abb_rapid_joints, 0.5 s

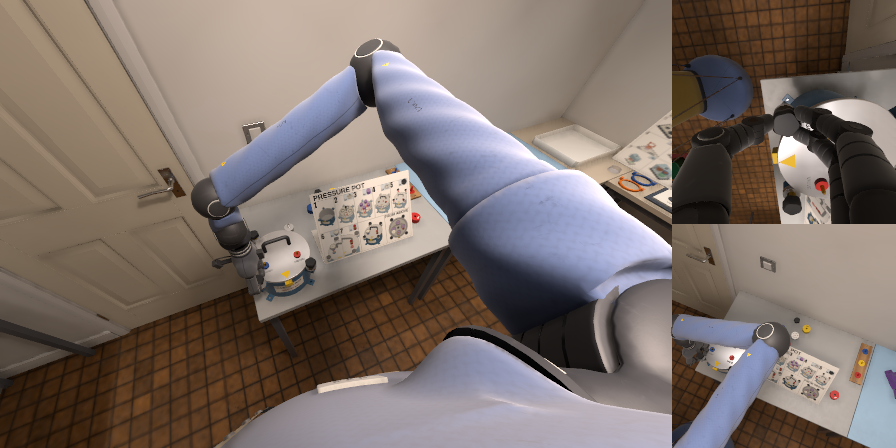R joints 92 9 -115 113 -66 -7 -165, 563 91 173, 0 0 -100, 100 -7 0, 22, tips 0 -23 175, 15 22 177, -15 22 177. Torso joints 876. Base. Head -19 50. Camera 130 -28 907, 60 -21 -77, -33 -95 0
MoveAbsJ [92.3,9.1,-115.1,112.6,-66.2,-7.4,-164.6], vmax, fine, tool0;
g_MoveTo 22.5;
Set_thumb [0.0,-22.9,174.9];
Set_index [15.2,21.9,177.4];
Set_middle [-15.2,22.1,177.1];
Set_torso [876.1];
Set_base [0.0,0.0,0.0];
Set_head [-19.0,50.3];

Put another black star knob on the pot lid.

MoveAbsJ [92.1,9.1,-115.3,112.4,-66.0,-7.7,-164.8], vmax, fine, tool0;
g_MoveTo 8.0;
Set_thumb [0.0,3.6,163.2];
Set_index [15.2,-0.6,168.6];
Set_middle [-15.2,-0.4,168.4];
Set_head [-18.9,50.3];
